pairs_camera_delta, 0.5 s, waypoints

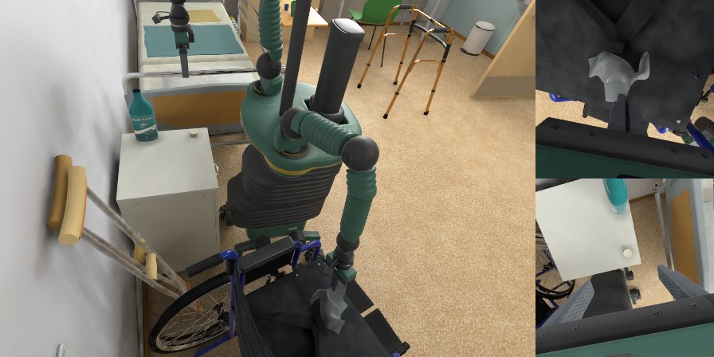R -328 -441 1220, -10 67 73, -24 -73 64, 110. L 248 398 1143, -2 77 63, -50 -56 66, 3. Base. Camera 1708, 10 -68 -73

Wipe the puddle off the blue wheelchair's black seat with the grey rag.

R: position x=-1 y=+0 z=+0 rotation rx=-0.1 ry=+0.0 rz=+0.0 | L: position x=-15 y=-66 z=-18 rotation rx=+14.4 ry=-4.8 rz=+6.3 grip=+2 | base forward=+0 left=+0 turn_left=+0.0
